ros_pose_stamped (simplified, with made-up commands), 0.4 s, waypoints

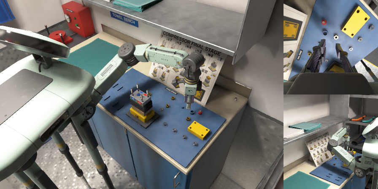R 490 -463 114, -1 1 -100, -96 -29 1, 30. Base. Camera -229 -675 912, 59 40 -70, 48 -87 -9
pose: {position: {x: 0.4904, y: -0.4631, z: 0.1141}, orientation: {x: -0.804, y: 0.594, z: 0.006, w: 0.001}}
gripper: {position: 0.0300}
base: {forward: 0.0000, left: 0.0000, turn_left: 0.000}

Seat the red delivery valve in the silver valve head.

pose: {position: {x: 0.5290, y: -0.5136, z: 0.0937}, orientation: {x: -0.794, y: 0.608, z: -0.001, w: 0.003}}
